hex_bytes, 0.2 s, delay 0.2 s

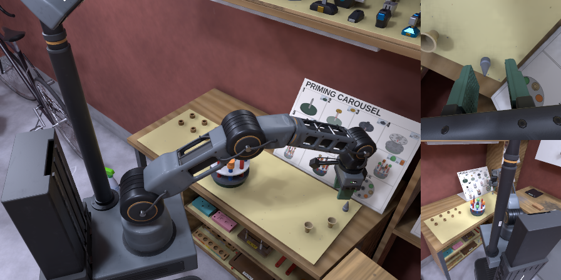R 390 836 756, -1 100 1, 3 -1 100, 36. Base. Camera 922, -1 64 77, 100 2 0

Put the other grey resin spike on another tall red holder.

7CF7ED8128008008009E3800800800
